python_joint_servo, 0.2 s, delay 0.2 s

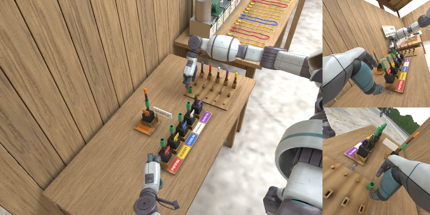R joints 69 39 -46 58 93 -86 -87, 774 -347 81, 0 -1 -100, -5 100 -1, 36, tips 21 19 153, 21 96 155, 9 54 93. L joints 6 84 -15 116 160 -25 -86, 540 319 214, 22 -52 -83, -59 60 -54, 68, tips 21 -14 153, 30 -102 155, 6 -102 155. Torso joints 520. Base. Camera 150 735 1242, 42 -52 -74, -82 -57 -7
right.servo_j([1.203, 0.678, -0.806, 1.004, 1.630, -1.497, -1.521])
right.gripper.move(0.036)
right.move_thumb(0.021, 0.019, 0.153)
right.move_index(0.021, 0.096, 0.155)
right.move_middle(0.009, 0.054, 0.093)
left.servo_j([0.108, 1.471, -0.264, 2.023, 2.790, -0.428, -1.494])
left.gripper.move(0.068)
left.move_thumb(0.021, -0.014, 0.153)
left.move_index(0.030, -0.102, 0.155)
left.move_middle(0.006, -0.102, 0.155)
torso.move(0.520)
base.move(0.000, 0.000, 0.000)

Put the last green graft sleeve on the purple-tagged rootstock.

right.servo_j([1.198, 0.675, -0.806, 1.001, 1.626, -1.491, -1.525])
right.gripper.move(0.035)
right.move_thumb(0.022, 0.021, 0.153)
right.move_index(0.021, 0.095, 0.155)
left.move_middle(0.006, -0.103, 0.154)
